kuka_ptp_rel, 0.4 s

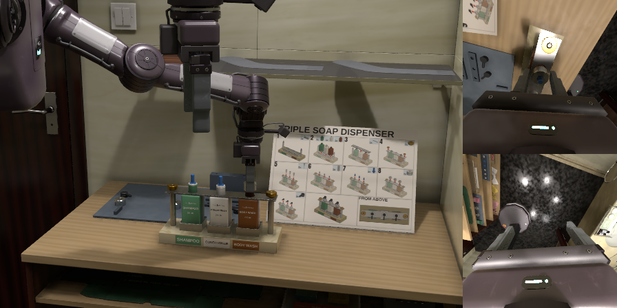R joints 0 135 -6 105 -72 42 109, 390 -470 537, 0 0 -100, 0 -100 0, 110. L joints 57 -6 38 27 71 -54 86, 611 301 168, -1 -1 -100, -16 -99 1, 41. Torso joints 927. Base. Camera 304 -1304 721, 15 95 -28, 99 -16 1

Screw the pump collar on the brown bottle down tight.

R: PTP_REL {A1 -0.03, A2 0.00, A3 -0.02, A4 -0.05, A5 0.01, A6 0.00, A7 -0.04}
L: PTP_REL {A1 0.13, A2 0.10, A3 -0.03, A4 -0.23, A5 0.07, A6 -0.04, A7 0.30}
L: GRIP(28.2)
